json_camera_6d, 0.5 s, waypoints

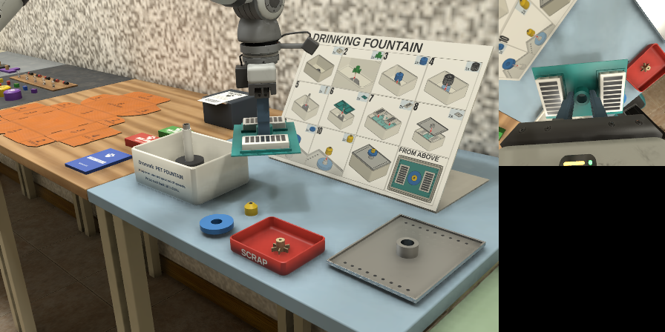R 26 -71 1000, 5 93 36, 0 37 -93, 29. Camera 444, -6 -93 -37
{"arm": {"position": [0.026, -0.071, 1.000], "rotation": [0.999, -0.045, -0.021, -0.003, 0.365, -0.931], "gripper": 0.029}}

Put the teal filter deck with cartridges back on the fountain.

{"arm": {"position": [-0.089, -0.119, 1.056], "rotation": [0.839, -0.233, 0.492, 0.542, 0.284, -0.791], "gripper": 0.000}}
